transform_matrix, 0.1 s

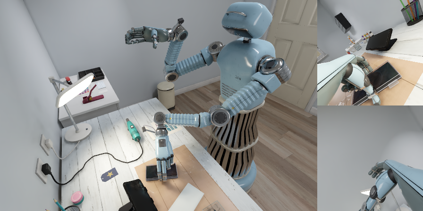R 565 -164 1308, 64 70 -32, 77 -55 33, 108, tips 16 23 126, 25 155 127, 7 155 127, -11 156 122, -28 156 103. L 659 140 779, 5 4 -100, -36 -93 -6, 86, tips 16 -37 127, 26 -140 127, 7 -140 127, -9 -63 72, -21 -61 63. Camera 828 601 1502, -31 -76 -57, -90 44 -9
right matrix: -0.058 0.768 0.637 0.565 0.459 -0.546 0.701 -0.164 0.887 0.333 -0.321 1.308; gripper: 0.108; thumb: 0.016 0.023 0.126; index: 0.025 0.155 0.127; middle: 0.007 0.155 0.127; ring: -0.011 0.156 0.122; little: -0.028 0.156 0.103
left matrix: 0.930 -0.364 0.052 0.659 -0.367 -0.929 0.043 0.140 0.033 -0.059 -0.998 0.779; gripper: 0.086; thumb: 0.016 -0.037 0.127; index: 0.026 -0.140 0.127; middle: 0.007 -0.140 0.127; ring: -0.009 -0.063 0.072; little: -0.021 -0.061 0.063

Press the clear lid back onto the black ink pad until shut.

right matrix: -0.059 0.769 0.637 0.565 0.459 -0.546 0.701 -0.164 0.886 0.334 -0.321 1.308
left matrix: 0.930 -0.364 0.053 0.658 -0.366 -0.930 0.042 0.140 0.034 -0.058 -0.998 0.779; thumb: 0.016 -0.037 0.126; index: 0.026 -0.140 0.128; little: -0.020 -0.061 0.063
